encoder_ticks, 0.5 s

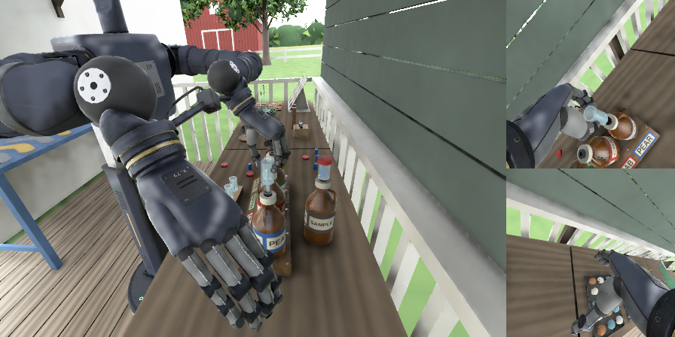R joints 91 65 -90 85 66 -62 44, 631 -441 347, 0 0 -100, 95 -30 0, 96, tips 15 -26 115, 21 120 115, 4 120 116, -13 121 113, -28 116 93. L joints 85 -2 -87 78 48 -83 78, 573 -132 319, 0 0 -100, -100 6 0, 24, tips 15 -28 124, 24 -67 126, 5 -67 125, -10 -42 56, -22 -42 51. Torso joints 783. Base. Camera 753 -597 583, -37 80 -48, 92 39 -6
3088,2784,1020,3020,2796,1337,2552,96,15,-26,115,21,120,115,4,120,116,-13,121,113,-28,116,93,3016,2022,1055,2938,2599,1098,2937,24,15,-28,124,24,-67,126,5,-67,125,-10,-42,56,-22,-42,51,783,0,0,2048

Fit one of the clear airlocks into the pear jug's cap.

3088,2784,1019,3020,2796,1337,2552,96,15,-26,115,21,120,115,4,120,116,-13,121,113,-28,117,93,3001,2021,1048,2935,2587,1108,2942,9,18,-52,115,22,-52,121,5,-55,121,-11,-42,57,-21,-42,51,783,0,0,2048
